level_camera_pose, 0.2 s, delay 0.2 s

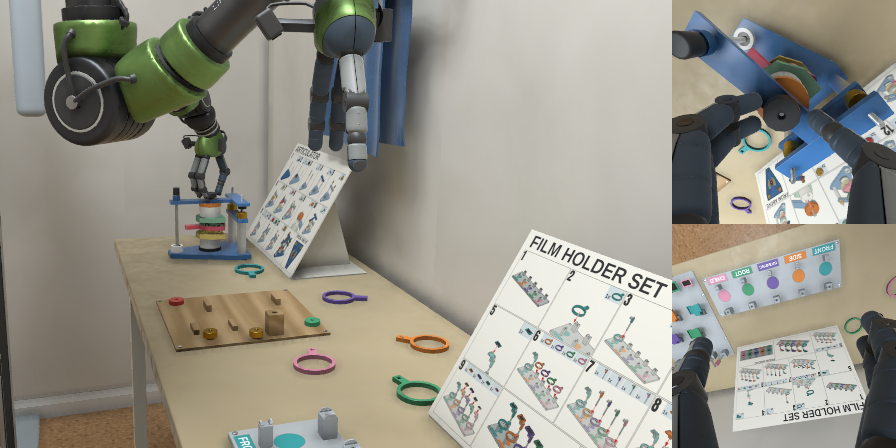R 6 80 722, -1 100 0, -21 -1 98, 126, tips 0 -75 146, 12 74 147, -12 74 147. L -304 320 1790, -1 100 -1, 52 2 85, 40, tips 0 29 145, 12 -27 146, -12 -28 146. Base. Camera 481, 1 22 98, 100 -3 0
R502520430499600500479499598126t500500500i500500500m500500500 L424580698499600499552502585040t500500500i500500500m500500500 B500500500

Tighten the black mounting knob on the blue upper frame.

L424580697499600499552502585025t500492500i500508500m500507500
